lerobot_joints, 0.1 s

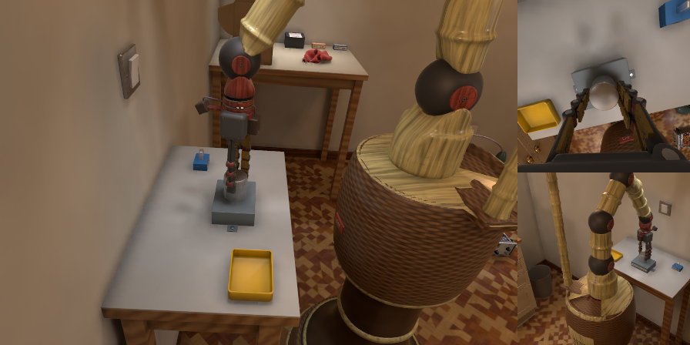R joints 1 4 34 109 -1 32 -161, 480 -10 93, 1 -1 -100, -33 -94 0, 53. Torso joints 256. Camera 526 682 566, -12 -83 -55, -99 10 6
{"j1.pos": 1.2, "j2.pos": 3.9, "j3.pos": 34.5, "j4.pos": 109.2, "j5.pos": -0.6, "j6.pos": 31.7, "j7.pos": -161.1, "grip.pos": 40, "t1.pos": 255.9}

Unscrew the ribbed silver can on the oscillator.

{"j1.pos": 1.1, "j2.pos": 3.7, "j3.pos": 34.6, "j4.pos": 109.5, "j5.pos": -0.5, "j6.pos": 31.6, "j7.pos": -167.1, "grip.pos": 33, "t1.pos": 255.9}
